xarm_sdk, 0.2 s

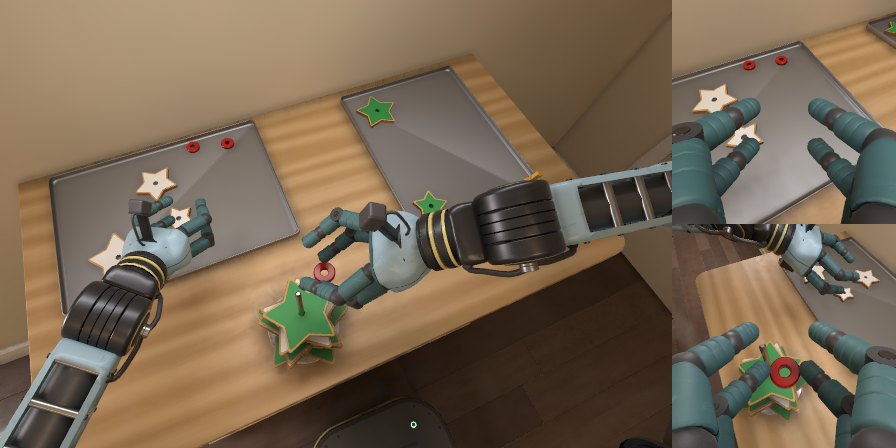R 418 74 241, 31 76 -57, 92 -38 0, 36, tips 19 -26 131, 19 26 131, -19 20 133, -19 -19 133. L 616 233 133, 78 -37 -50, -43 -90 0, 35, tips 19 26 131, 19 -26 131, -19 -29 131, -19 28 131. Base. Camera 270 129 668, 41 -19 -89, -37 -93 4
right.set_servo_cartesian([418.3, 74.2, 240.6, -179.8, -55.1, 67.3])
right.set_gripper_position(275)
right.move_thumb(18.6, -26.2, 131.0)
right.move_index(18.6, 26.2, 131.0)
right.move_middle(-18.6, 20.5, 133.2)
right.move_ring(-18.6, -19.4, 133.1)
left.set_servo_cartesian([615.7, 232.5, 132.7, -179.6, -60.1, -25.6])
left.set_gripper_position(266)
left.move_thumb(18.6, 25.7, 130.7)
left.move_index(18.6, -25.5, 130.9)
left.move_middle(-18.6, -28.5, 131.5)
left.move_ring(-18.6, 28.1, 131.4)
base.move(0.0, 0.0, 0.0)

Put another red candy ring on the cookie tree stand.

right.set_servo_cartesian([416.5, 80.8, 241.1, -179.7, -55.8, 71.7])
right.set_gripper_position(274)
right.move_thumb(18.6, -26.8, 131.2)
right.move_index(18.6, 26.3, 130.9)
right.move_middle(-18.6, 16.4, 132.1)
right.move_ring(-18.6, -15.2, 132.0)
left.set_gripper_position(267)
left.move_thumb(18.6, 25.8, 130.7)
left.move_index(18.6, -25.8, 130.9)
left.move_middle(-18.6, -28.8, 131.7)
base.move(-0.1, -0.1, 0.0)
